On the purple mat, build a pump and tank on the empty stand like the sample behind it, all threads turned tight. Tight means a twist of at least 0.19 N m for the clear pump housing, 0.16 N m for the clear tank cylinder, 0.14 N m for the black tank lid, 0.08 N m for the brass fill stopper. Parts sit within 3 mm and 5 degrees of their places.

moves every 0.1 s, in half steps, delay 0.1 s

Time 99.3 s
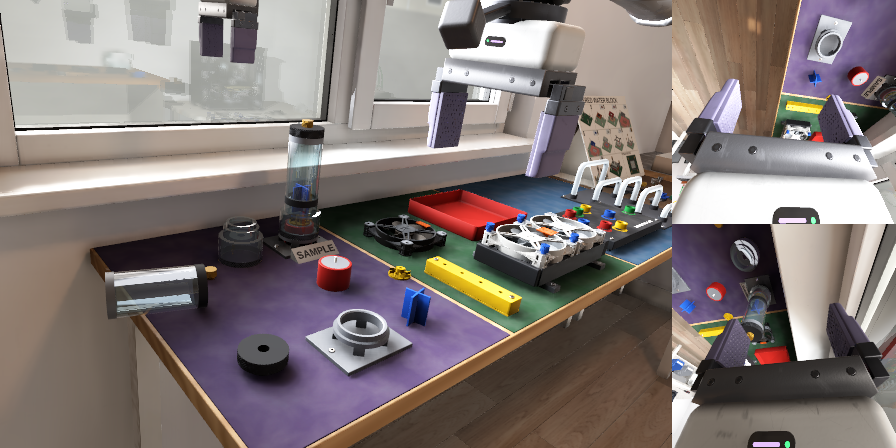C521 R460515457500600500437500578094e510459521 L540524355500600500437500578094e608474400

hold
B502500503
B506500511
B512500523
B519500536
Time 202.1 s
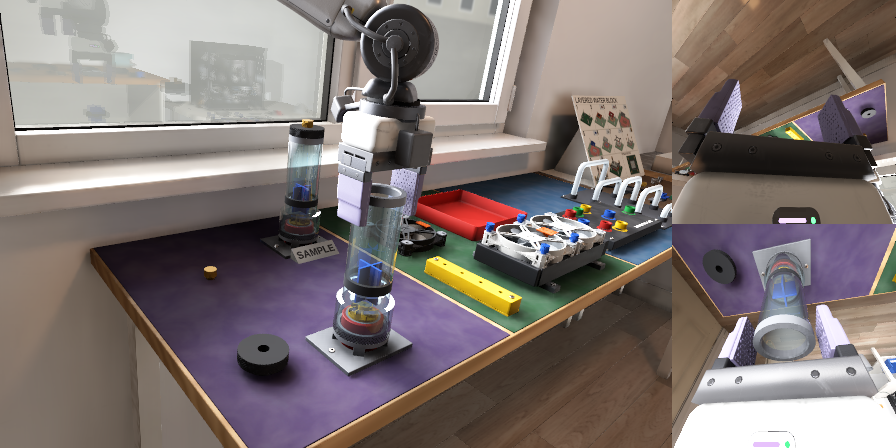C521 R520548379500600500574500567070e452461401 L593524296500600500401500511094e610474376

hold
hold
hold
hold
R500502500500508500493
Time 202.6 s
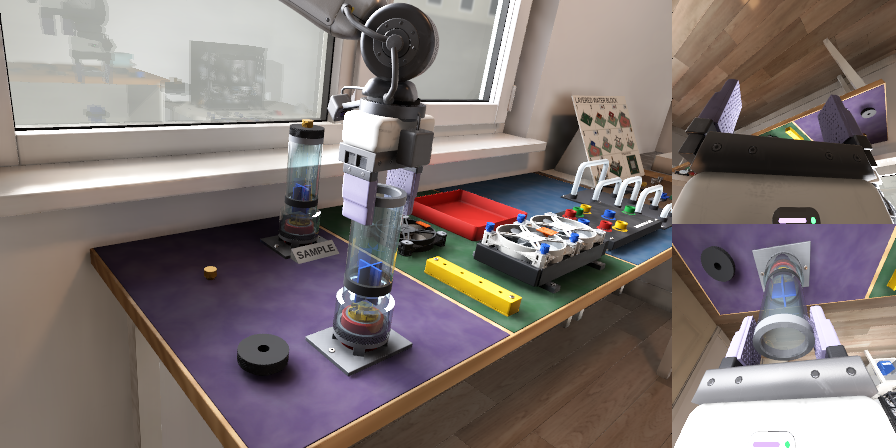C521 R520548379500600500574500567058e452461401 L593524296500600500401500511094e610474376

R500502500500550500504
R500502500500594500500e508522554
R500502500500616500500
R500502500500622500500
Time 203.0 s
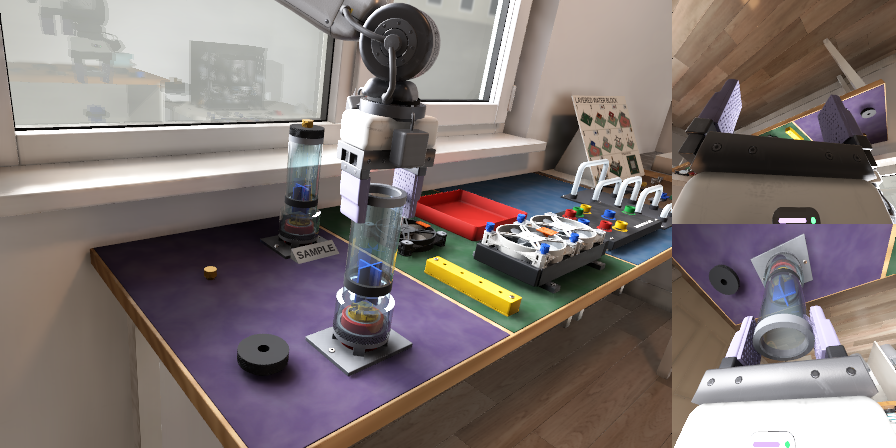C521 R520548379500600500596500529058e454464410 L593524296500600500401500511094e610474376

R500502500500622500500
R500502500500622500500
R500502500500620500500
R500502500500622500500e539524566
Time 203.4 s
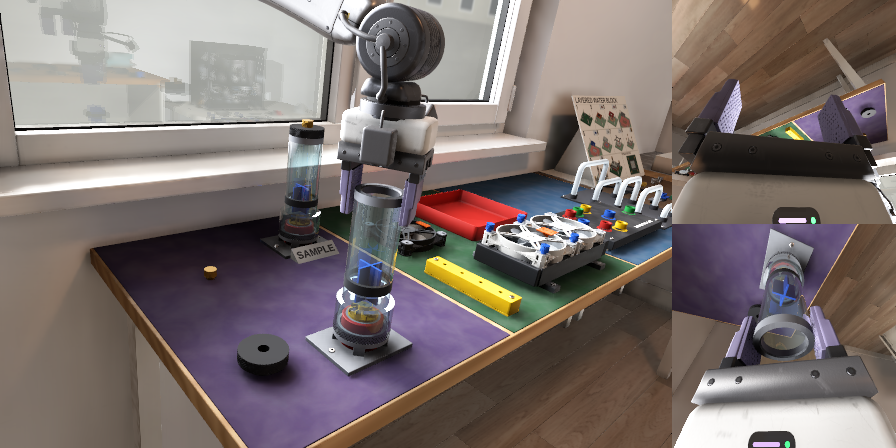C521 R520548379500600500583500444058e458469422 L593524296500600500401500511094e610474376

R500502500500622500500
R502502499500620500500
R502502499500620500500
R502502499500620500500
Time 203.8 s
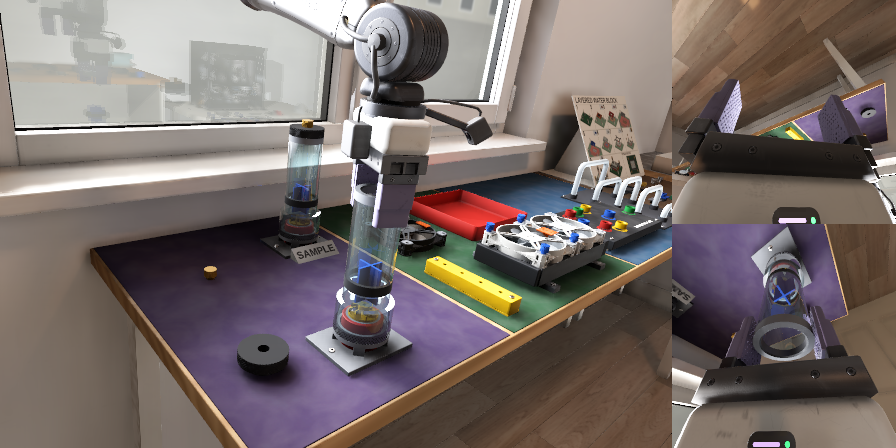C521 R520548379500600500510500401058e468474436 L593524296500600500401500511094e610474376

R502502499500620500500e573520563
R502502499500622500500
R502502499500622500500
R502502499499620498500
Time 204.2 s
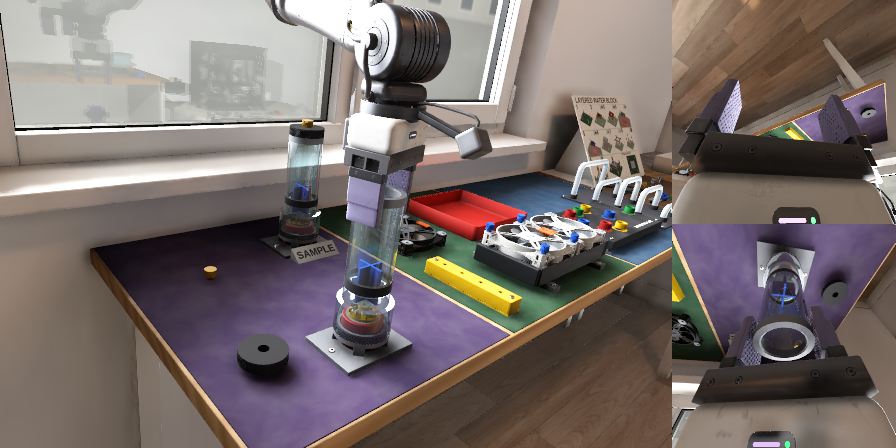C521 R520548379499600500429500429058e484477448 L593524296500600500401500511094e610474376

R502502499499620498500
R501502498499620498500
R501502498500622500500
R501502498500622500500
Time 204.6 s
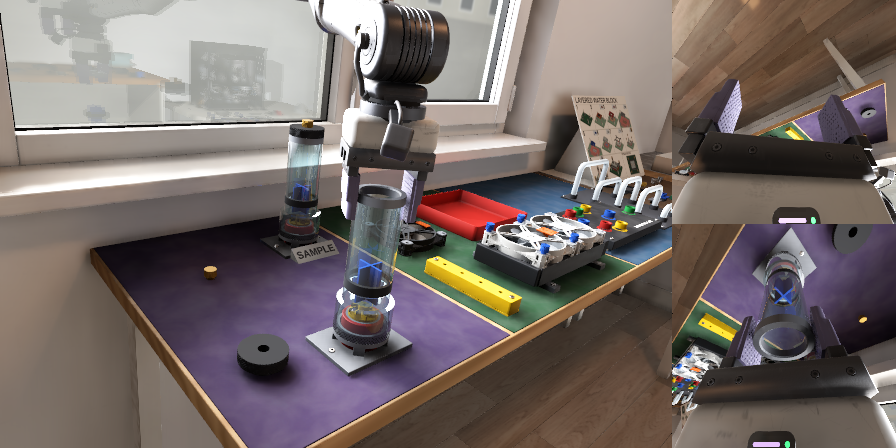C521 R520548379500600500400500509058e506478456 L593524296500600500401500511094e610474376

R499502498499620498500
R500502500499612498500
R500502500500572500500
R500502500500528500500
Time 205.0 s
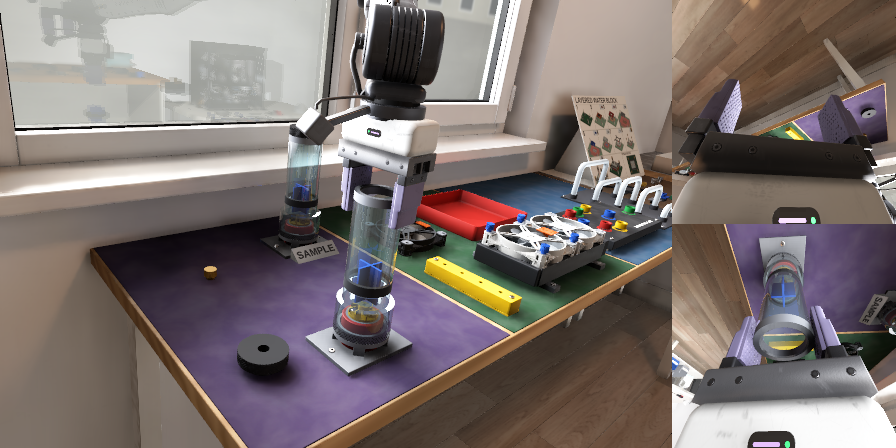C521 R520548379500600500439500579058e526476456 L594524296500600500401500511094e610474376

hold
hold
R500500500500500500500
hold
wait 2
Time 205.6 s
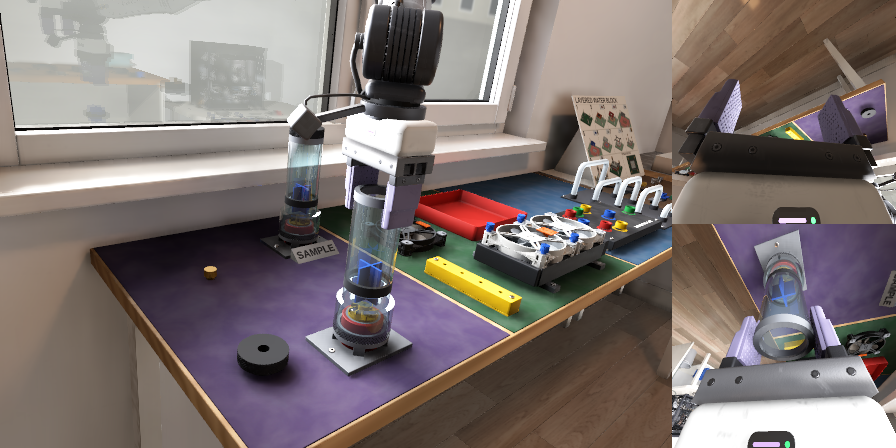C521 R520548379500600500444500583058e527475456 L593524296500600500401500511094e610474376

R500500500500498500512
hold
R500500500500500500500
hold
R500500500
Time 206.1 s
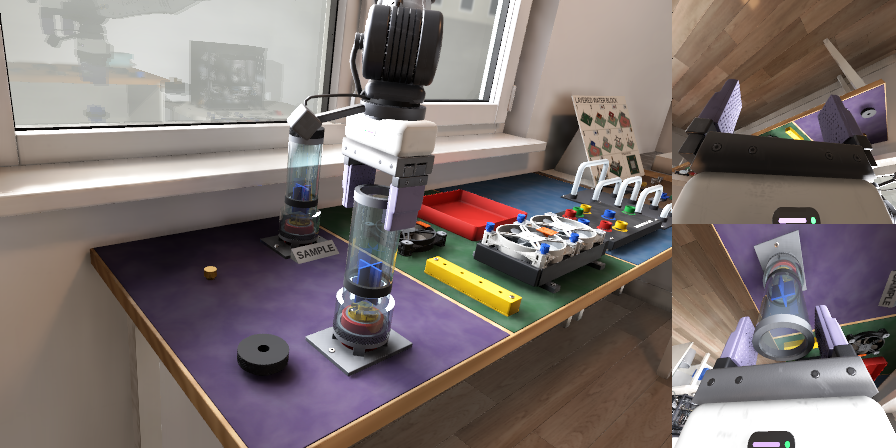C521 R520548379500600500444500583070e527475456 L593524296500600500401500511094e610474376

hold
R500500500500496500500
R499500498500458500500
R499500498500414500500
R498500499500388500500
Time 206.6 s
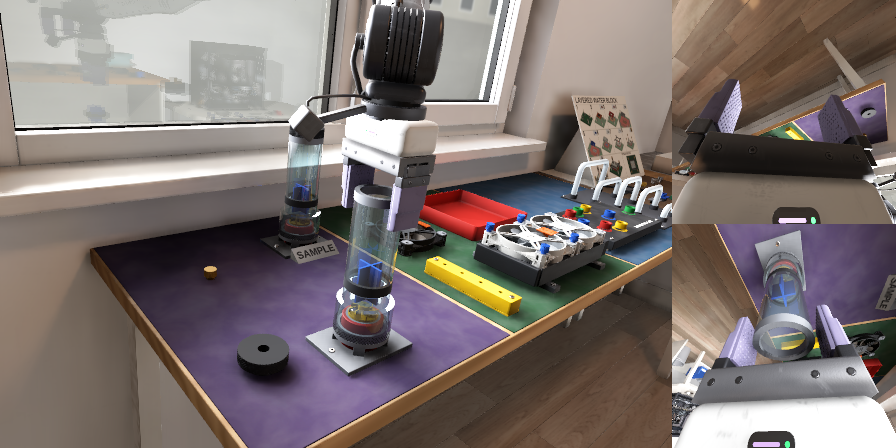C521 R520548379500600500428500570070e519477457 L594524296500600500401500511094e610474376

R500500500499382498500
R502500499499382498500
R500500500500382500500
R499500498500382500500
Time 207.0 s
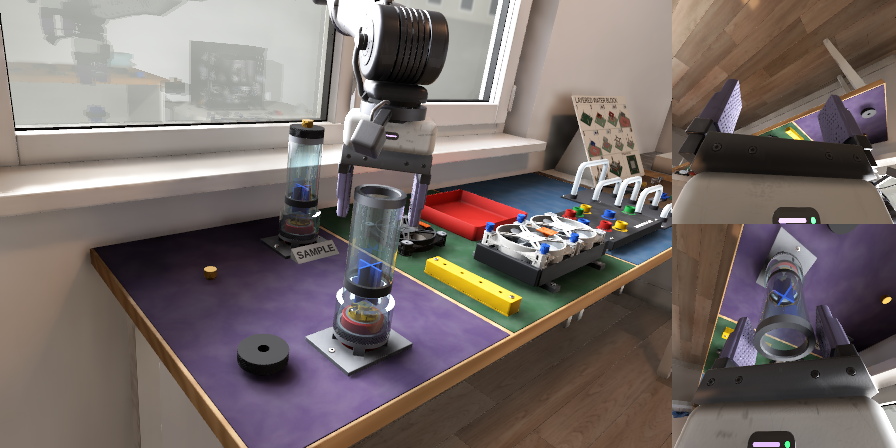C521 R520548379500600500400500491070e496478454 L593524296500600500401500511094e610474376

R500500500502380499500
R500500500502382499500
R500500500499382498500
R499500498499382498500
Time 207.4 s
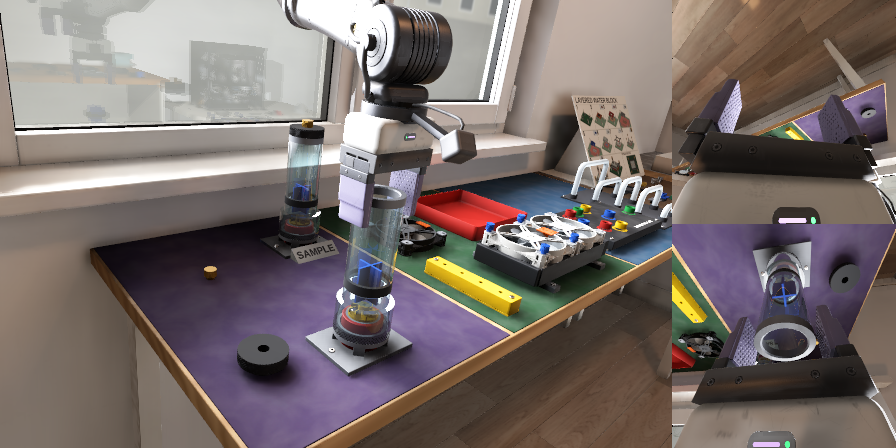C521 R520548379499600500442500418070e477476443 L593524296500600500401500511094e610474376

R500500500500382500500
R501500498500382500500
R502500499502382499500
R500500500502382499500
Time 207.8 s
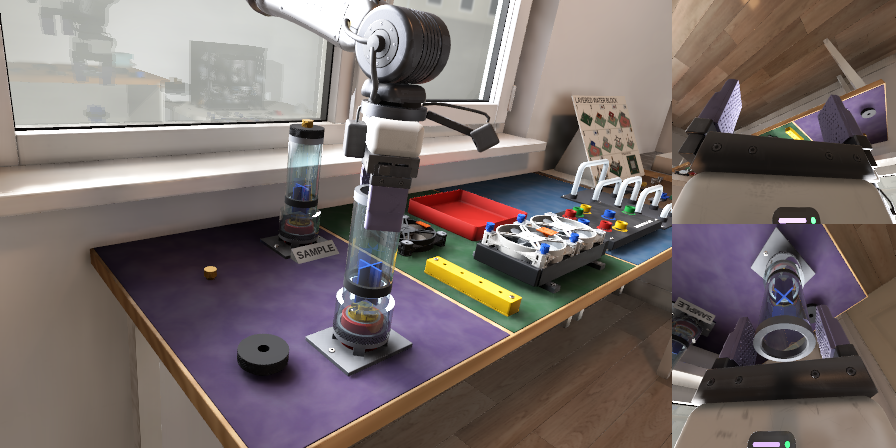C521 R520548379499600500525500403070e464472430 L593524296500600500401500511094e610474376

R500500500499382498500
R500500500499382498500
R500498500500382500500e475480445
R499498498500382500500
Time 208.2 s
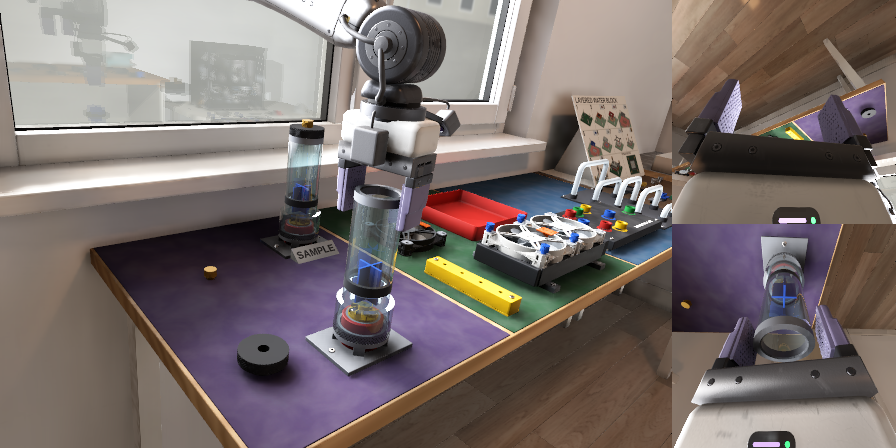C521 R520549379500600499590500456070e456467417 L593524296500600500401500511094e610474376

R502500499502382499500
R499500498500382500500
R500500500500382500500
R500500500500382500500
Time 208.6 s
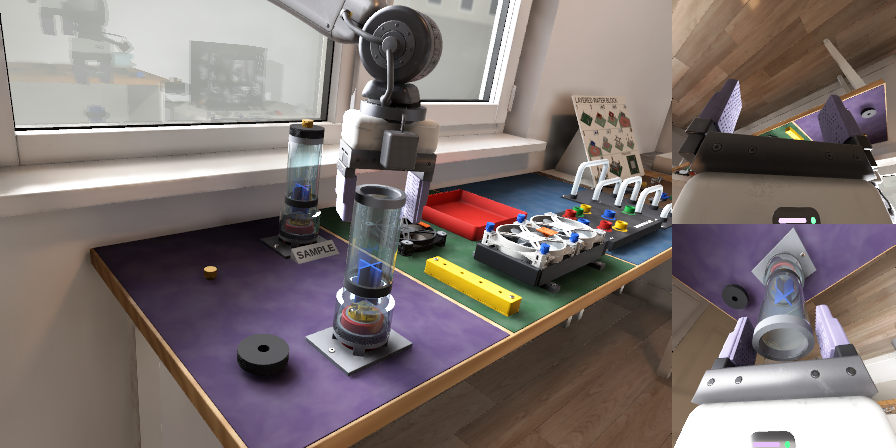C521 R520548379500600499592500540070e453462404 L593524296500600500401500511094e610474376

R500500500502384499484
R500500500502420499500
R500500500500466500500
hold
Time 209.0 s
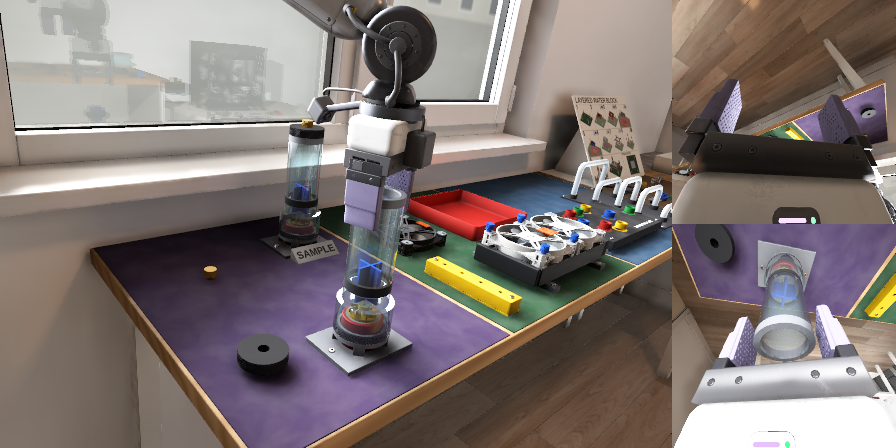C521 R520548379500600500546500589065e452459395 L593524296500600500401500511094e610474376

hold
R502500499500502500492
R502500499500504500500
R502500499500536500500e500502506
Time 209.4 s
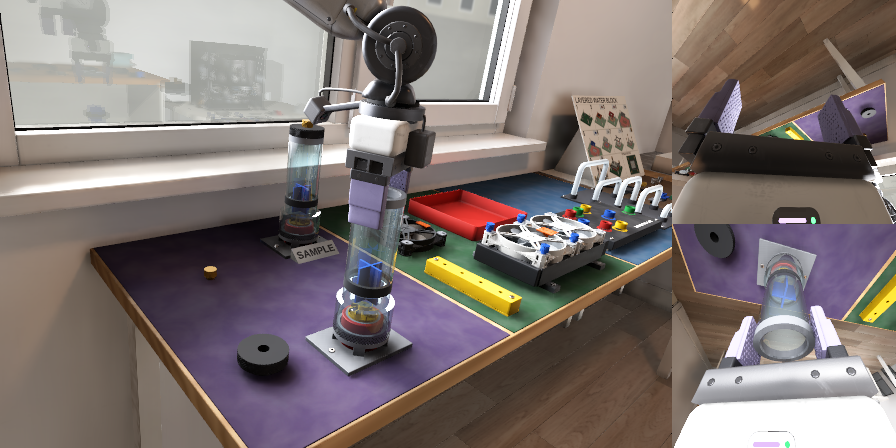C521 R520548379500600500546500589058e453459396 L593524296500600500401500511094e610474376

R502500499500578500500
R502500499500604500500
R502500499500612500500e505526563
R502500499500612500500
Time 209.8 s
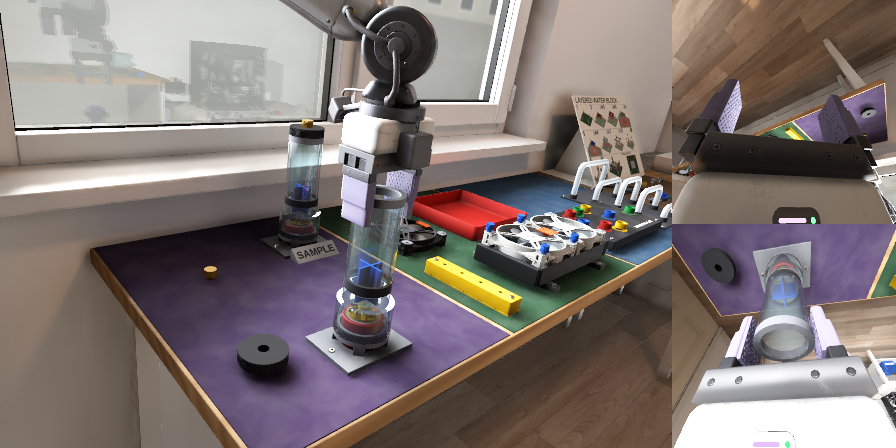C521 R520549379500600500586500550058e453462404 L593524296500600500401500511094e610474376

R502500499500612500500
R500500500500610500500
R500500500500610500500
R500500500500610500500
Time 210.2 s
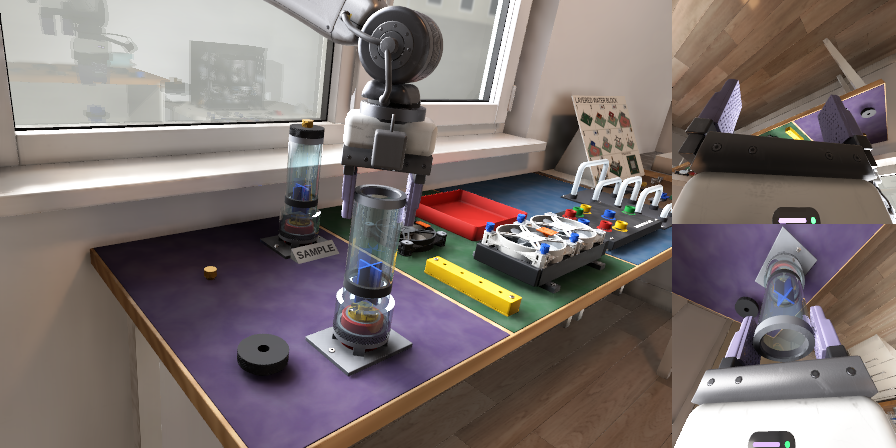C521 R520549379500600500596500472058e456467416 L593524296500600500401500511094e610474376

R500500500500610500500e527522561
R500500500500612500500
R500500500500610500500
R500500500500610500500
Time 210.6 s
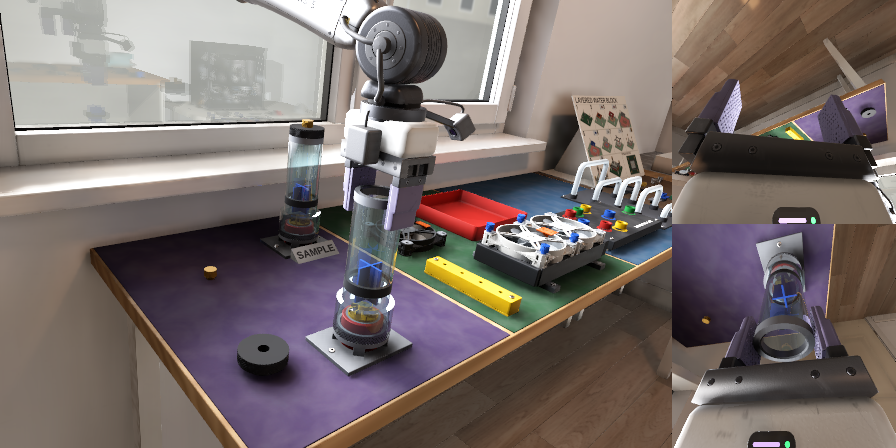C521 R520549379499600500546500411058e462471428 L593524296500600500401500511094e610474376

R500500500500610500500
R500500500500610500500
R500500500500610500500e560516560
R500500500499610498500
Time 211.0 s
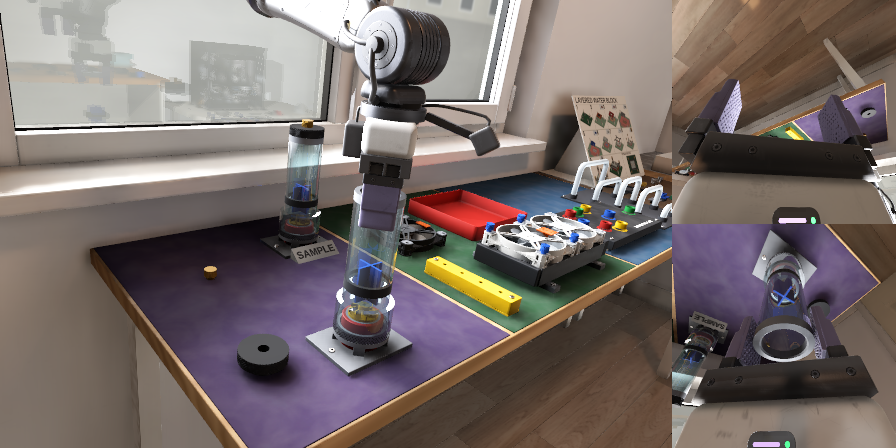C521 R520549379499600500468500405058e473475440 L593524296500600500401500511094e610474376

R500500500499610498500
R500500500500610500500
R500500500500610500500
R500500500500600500500
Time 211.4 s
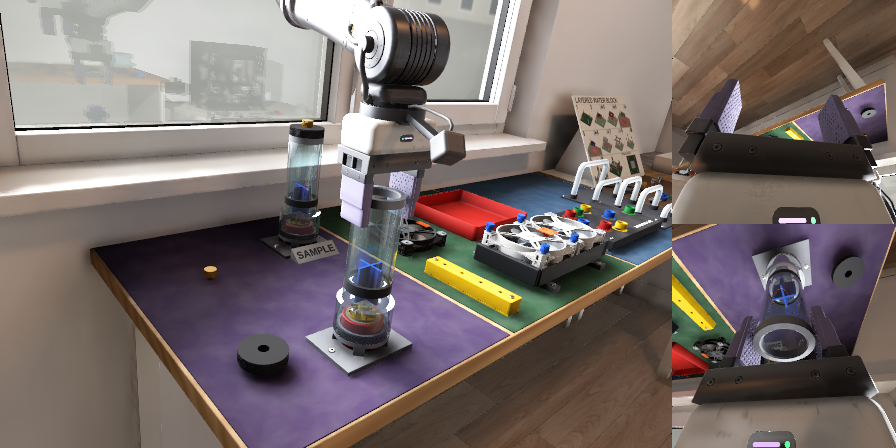C521 R520549379500600500409500458058e489478451 L593524296500600500401500511094e610473376

R500500500500590500500
R500500500500576500500
R500500500500568500500
R500500500500558500500
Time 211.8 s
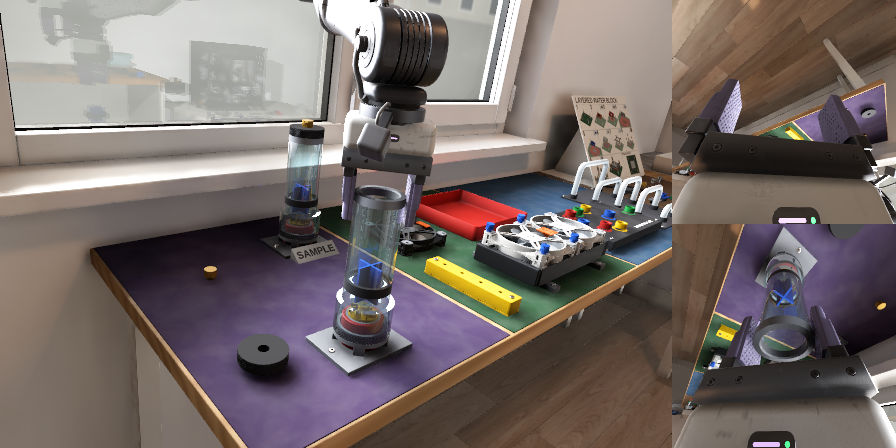C521 R520549379500600500402500518058e503478455 L593524296500600500401500511094e610473376

R500500500500550500500
R500500500500544500500
R500500500500534500500
R500500500500524500500
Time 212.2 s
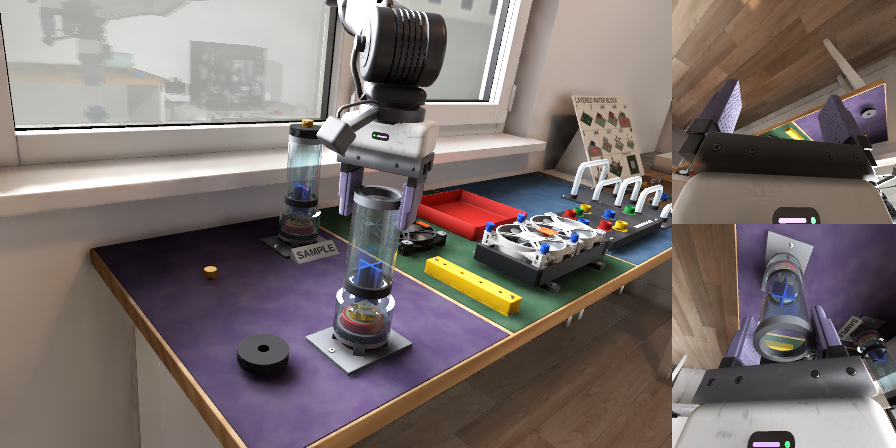C521 R520549379500600500413500548059e511478456 L593524296500600500401500511094e610473376

R500500500500516500500
R500500500500510500500
R500500500500504500504
hold
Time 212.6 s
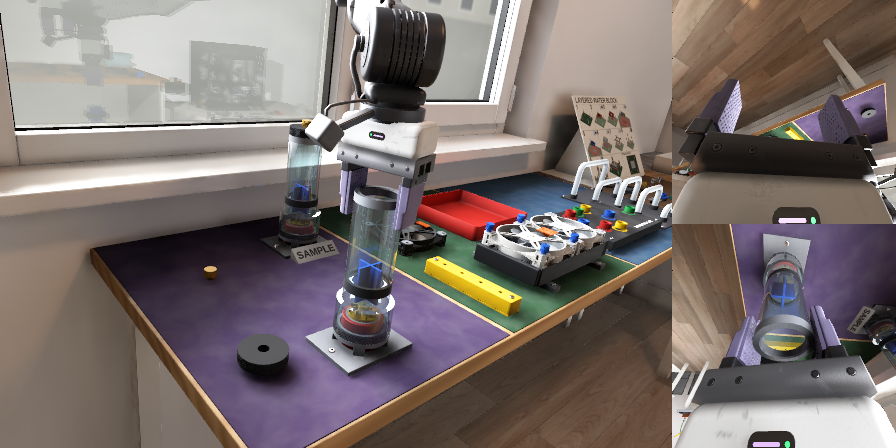C521 R520549379500600500417500556058e513477457 L593524296500600500401500511094e610473376

hold
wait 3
R500500500500502500512
hold
hold
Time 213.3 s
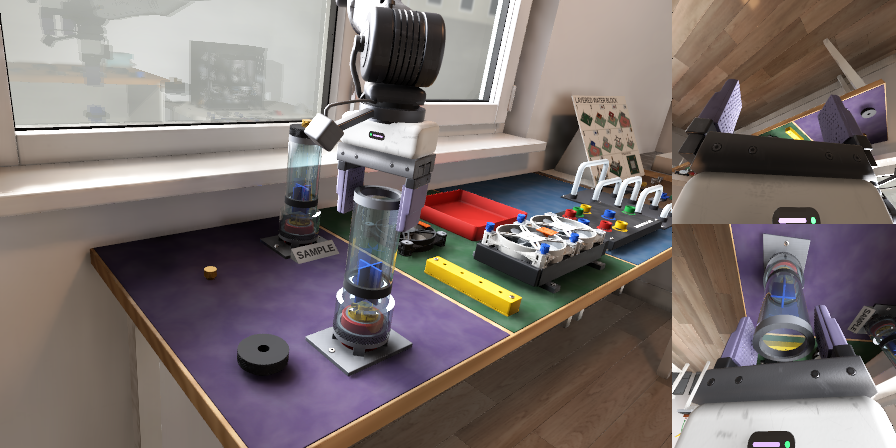C521 R520549379500600500418500557070e513477457 L593524296500600500401500511094e610473376

hold
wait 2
R499460498500498500511
R495424495500490500500
R472424487500456500500
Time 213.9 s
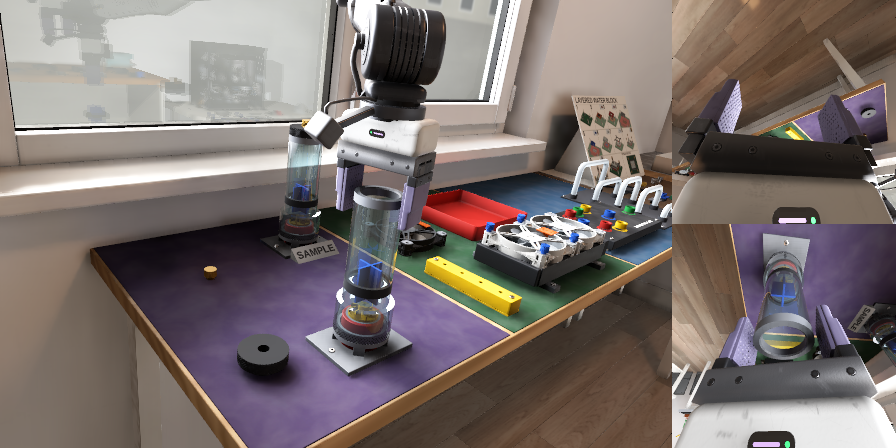C521 R520543379500600500417500556070e513477458 L593524296500600500401500511094e610473376

R450448476500420500500
R433472468500398500500
R433492468500390500500
R436504470500390500500
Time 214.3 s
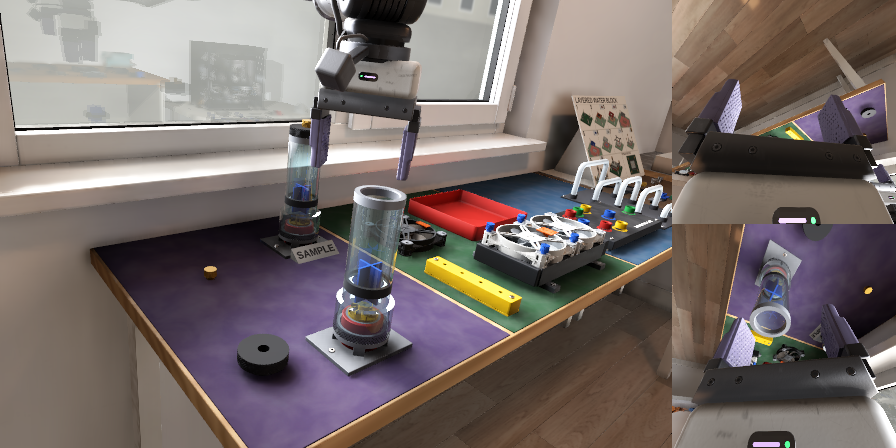C521 R509534374500600500400500501081e487477452 L593524296500600500401500511094e610473376

R438510471500392500500
R443518472500392500500
R448532475500390500500
R457554481501390498500
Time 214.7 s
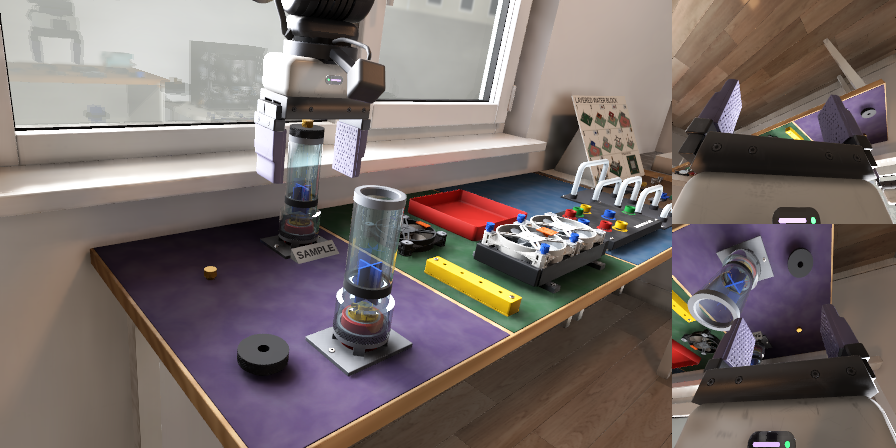C521 R497537368499600500430499429081e463471439 L593524296500600500401500511094e610473376

R467574486502392499500
R481596493500396500500e485496446
R493614496499402498500
R500620500499416498500
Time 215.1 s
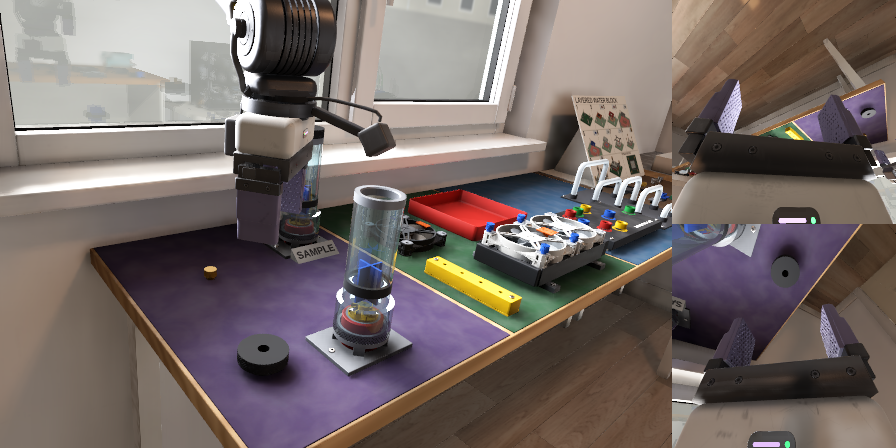C521 R491555365500600501500501400081e458469427 L593524296500600500401500511094e610474376

R499610498498434501500
R502586499498460501500
R502560501500482500500
R501530502
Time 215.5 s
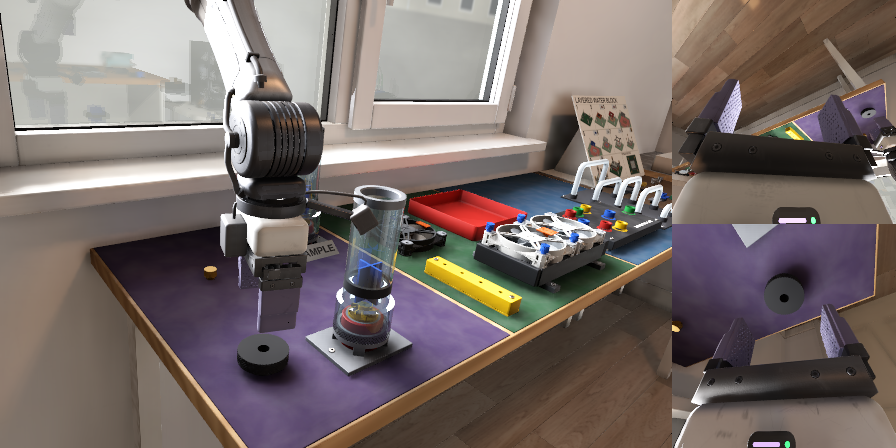C521 R491576365500600500540500408081e466473418 L593524296500600500401500511094e610474376

hold
R498500501
hold
R500502500
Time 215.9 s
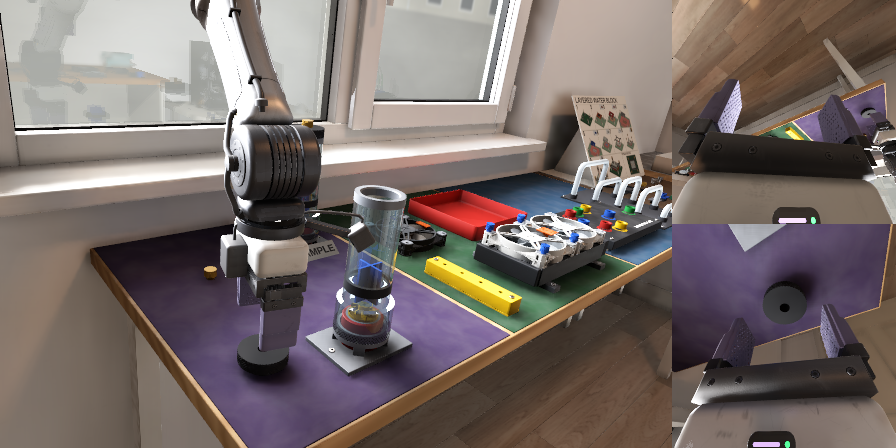C521 R491578365500600500541500409081e467473417 L593524296500600500401500511094e610474376

R500512500
R502524501
R502538501
R502546499
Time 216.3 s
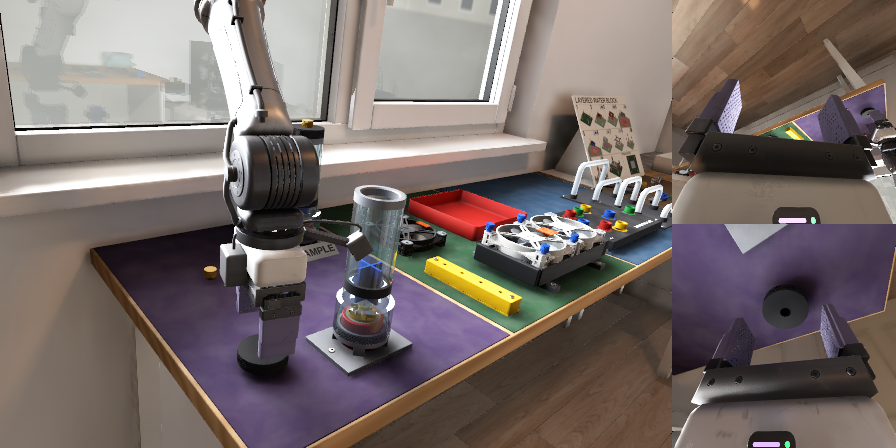C521 R491583366500600500541500409081e471475415 L593524296500600500401500511094e610474376

R499542498
R500528500
R500514500
hold
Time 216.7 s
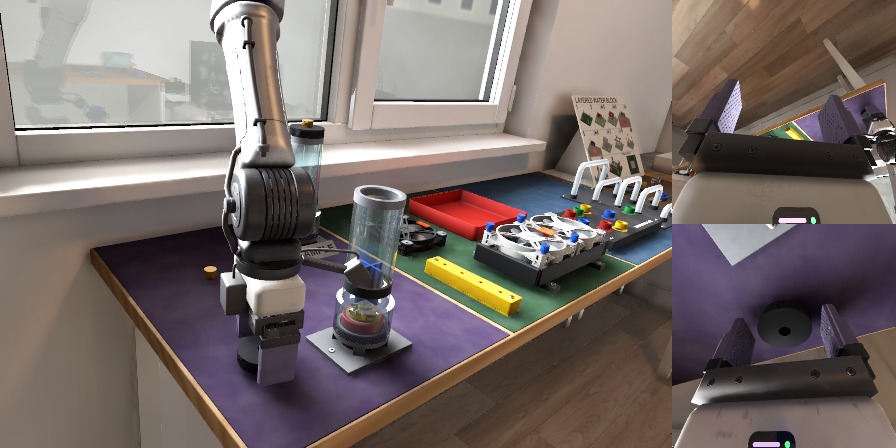C521 R491589366500600500541500409081e478476410 L593524296500600500401500511094e610474376

hold
hold
R498500501500500500474
hold
hold
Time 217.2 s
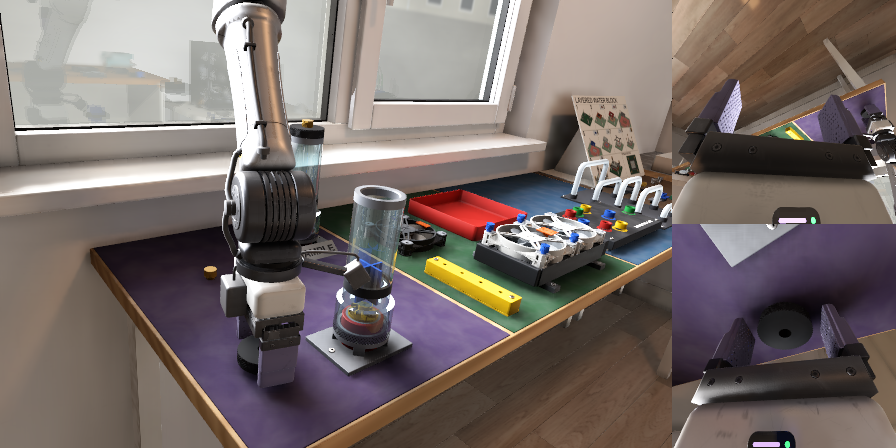C521 R491590365500600500541500409081e478476410 L593524296500600500401500511094e610474376

hold
hold
hold
hold
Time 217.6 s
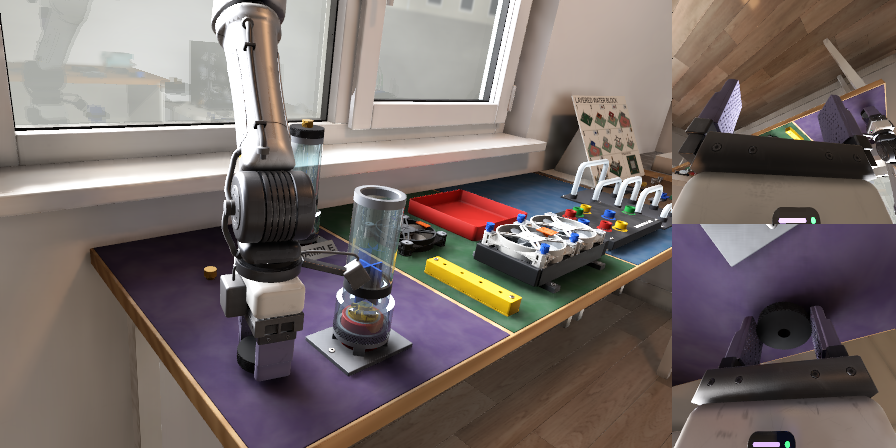C521 R491590365500600500541500409058e478476410 L593524296500600500401500511094e610474376

hold
R500492500500500500495
R500460500500498500500
R498422501500492500500
R496394501500480500500
R500380500500466500500
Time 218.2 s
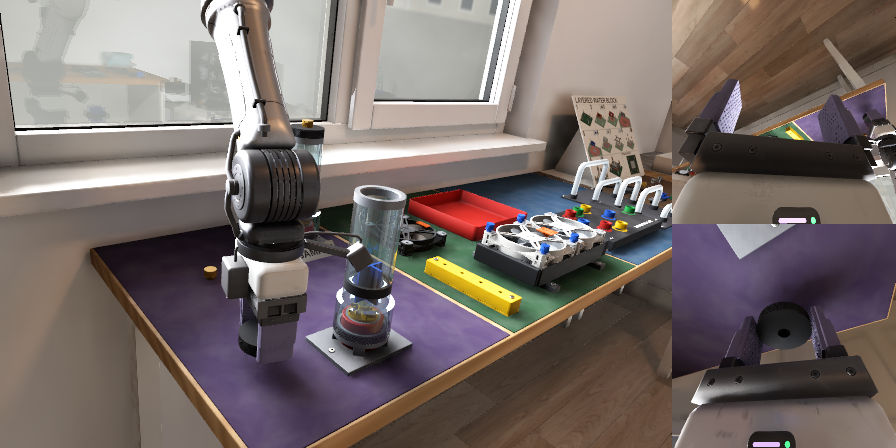C521 R491579366500600500544500410058e465472418 L593524296500600500401500511094e610474376

R501374498500454500500
R500374500500444500500
R502372501502436499500e423442500
R512376505502428499500
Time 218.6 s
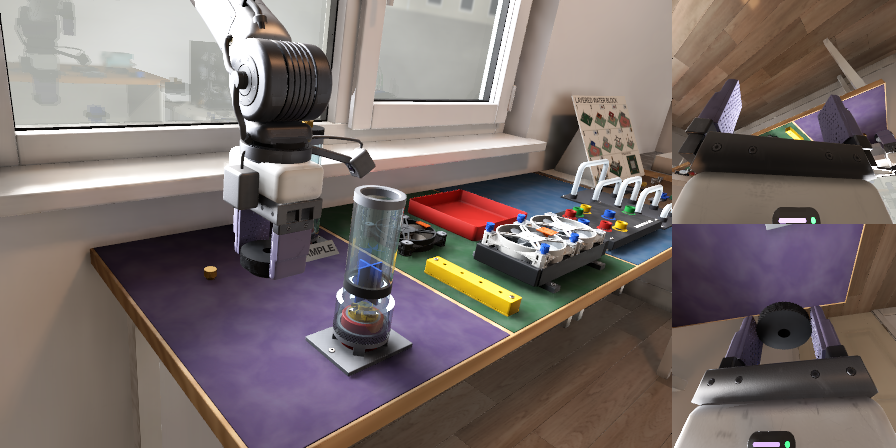C521 R491552365499600499572500431058e447460420 L593524296500600500401500511094e610474376

R533392516502414499500
R555414526500400500500
R578446537502392499500
R593476543502392499500
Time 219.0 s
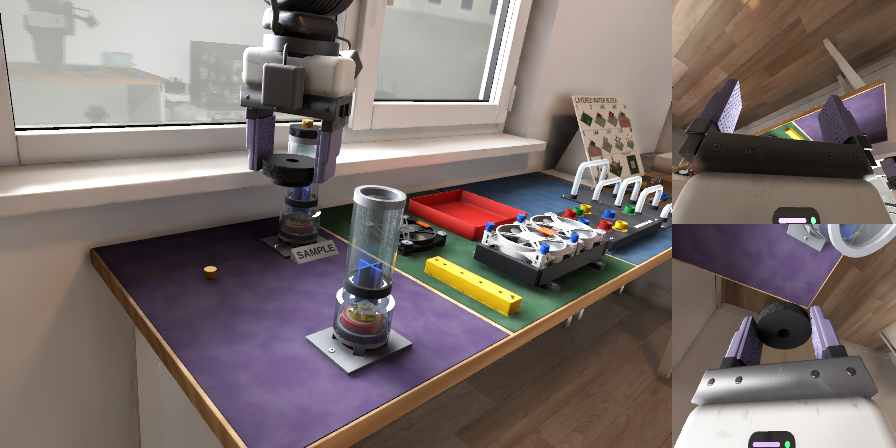C521 R499531369499600499599500489058e440454415 L593524296500600500401500511094e610474376

R597500544501396498500
R588514542499406498500
R557530528500438500500
R526538513500470500500
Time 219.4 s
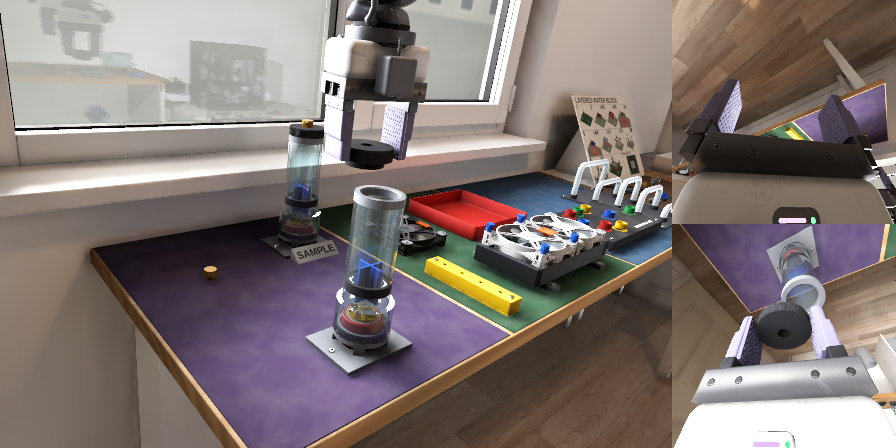C521 R518532378500600499582500557058e447459408 L593524296500600500401500511094e610474376

R507528504500490500500
hold
hold
hold
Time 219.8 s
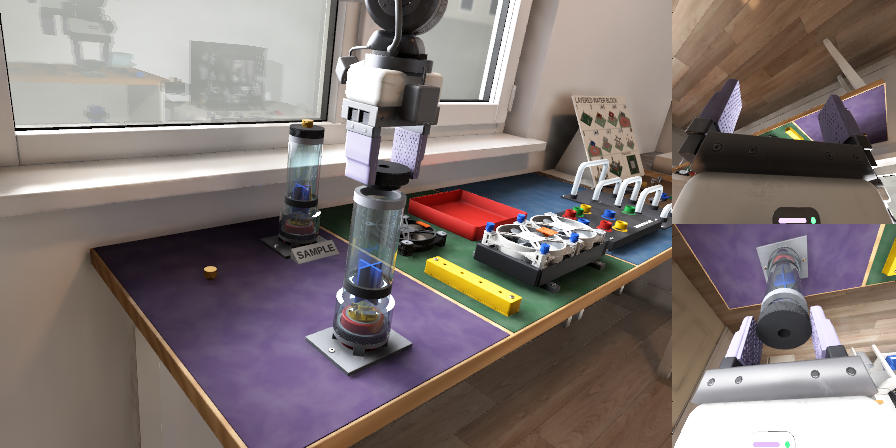C521 R520537379500600500578500563058e449460407 L593524296500600500401500511094e610474376

R499508502
R499514502
R501516502
R500510500
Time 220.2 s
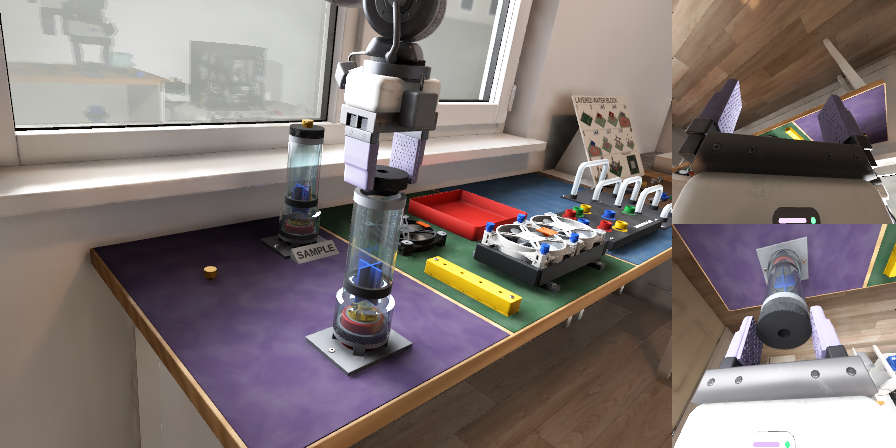C521 R520539380500600500578500563058e450461408 L593524296500600500401500511094e610474376

R500506500
hold
hold
hold
R500502500500546500500e508512529
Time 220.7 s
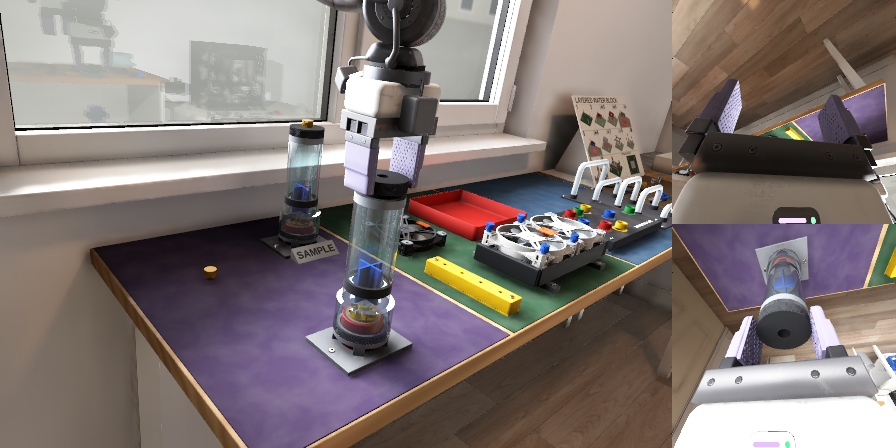C521 R520540379500600500578500563058e450461408 L593524296500600500401500511094e610474376

R498502501500592500500
R498502501500614500500
R498502501500614500500
R498502501500614500500e527526561
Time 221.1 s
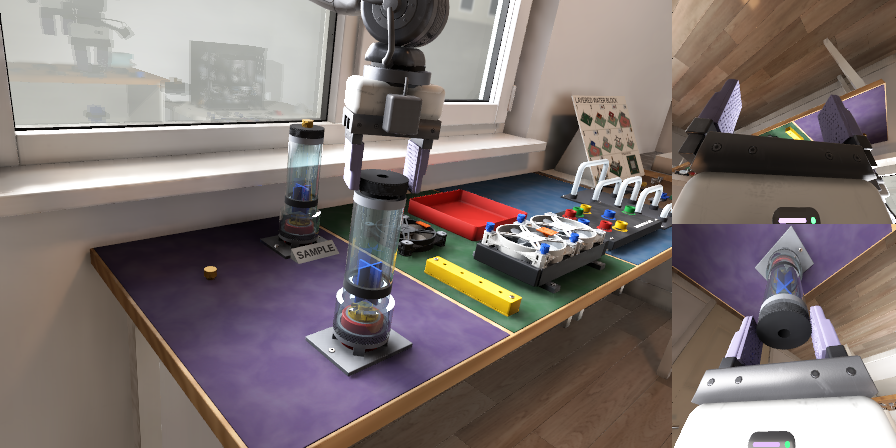C521 R520540379500600500600500495058e453465418 L593524296500600500401500511094e610473376

R498502501500616500500
R498502501500616500500
R498502501500614500500
R498502501500614500500e548522563
